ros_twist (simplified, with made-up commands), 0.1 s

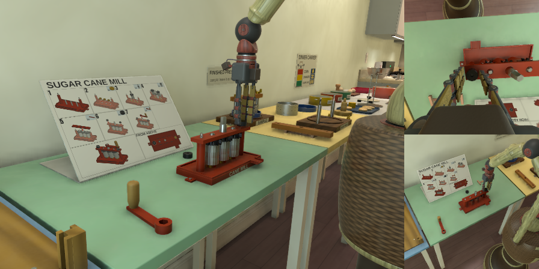R 513 118 150, 0 0 -100, -5 100 0, 41. Base. Camera -101 991 355, 65 -72 -25, -73 -68 3

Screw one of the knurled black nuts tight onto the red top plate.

twist: {linear: {x: 0.000, y: 0.000, z: 0.000}, angular: {x: 0.00, y: 0.00, z: 0.00}}
gripper: {position: 0.025}
cmd_vel: {linear: {x: 0.000, y: 0.000}, angular: {z: 0.00}}
